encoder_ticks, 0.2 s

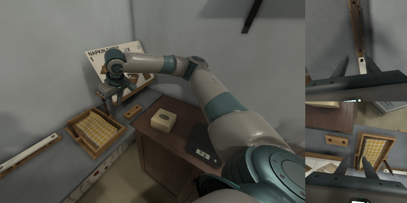R joints 94 35 -79 115 81 -89 57, 608 -103 159, 31 13 -94, -39 92 0, 50. L joints 91 66 -85 108 87 -93 -26, 572 427 85, 9 4 -100, 92 38 10, 60. Torso joints 602. Base. Camera 129 -43 529, 67 -41 -62, -53 -85 0
3118,2447,1145,3355,2975,1030,2692,50,3084,2798,1076,3278,3037,995,1757,60,602,0,0,2048

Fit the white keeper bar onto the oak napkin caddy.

3140,2546,1174,3409,3036,1010,2650,50,3096,2702,1065,3276,3037,993,1851,60,601,0,0,2048
